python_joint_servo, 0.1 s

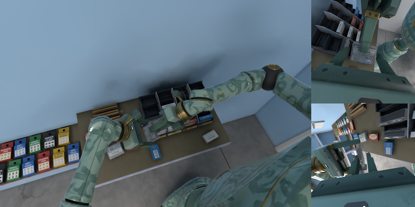R joints 68 19 -83 107 -137 55 87, 406 117 176, 18 72 -67, -15 -65 -74, 21. L joints 54 51 -59 103 131 -85 -40, 409 142 167, -15 -69 -70, -97 24 -2, 83. Torso joints 445. Base. Camera 183 276 869, 40 -28 -87, -53 -85 3
right.servo_j([1.193, 0.338, -1.455, 1.865, -2.389, 0.966, 1.525])
right.gripper.move(0.021)
left.servo_j([0.946, 0.889, -1.023, 1.795, 2.293, -1.479, -0.706])
left.gripper.move(0.083)
torso.move(0.445)
base.move(0.000, 0.000, 0.000)

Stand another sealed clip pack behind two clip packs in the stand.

right.servo_j([1.221, 0.331, -1.472, 1.846, -2.357, 0.973, 1.473])
right.gripper.move(0.017)
left.servo_j([0.965, 0.912, -1.014, 1.790, 2.336, -1.509, -0.707])
